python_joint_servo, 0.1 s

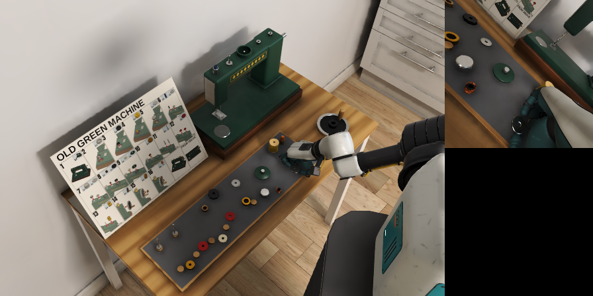R joints -40 42 95 1 -24 56, 233 -478 6, 0 0 -100, 94 -35 0, 20, tips 17 23 106, 17 71 108, 6 44 74, -10 40 66, -21 39 59. Torso joints 427. Base. Camera 261 391 1222, 15 -59 -80, -97 -24 0
arm.servo_j([-0.696, 0.731, 1.650, 0.022, -0.412, 0.970])
arm.gripper.move(0.020)
arm.move_thumb(0.017, 0.023, 0.106)
arm.move_index(0.017, 0.071, 0.108)
arm.move_middle(0.006, 0.044, 0.074)
arm.move_ring(-0.010, 0.040, 0.066)
arm.move_little(-0.021, 0.039, 0.059)
torso.move(0.427)
base.move(0.000, 0.000, 0.000)

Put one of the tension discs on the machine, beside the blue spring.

arm.servo_j([-0.690, 0.728, 1.645, 0.028, -0.412, 0.960])
arm.gripper.move(0.012)
arm.move_thumb(0.018, 0.028, 0.106)
arm.move_index(0.018, 0.066, 0.108)
arm.move_ring(-0.010, 0.041, 0.065)
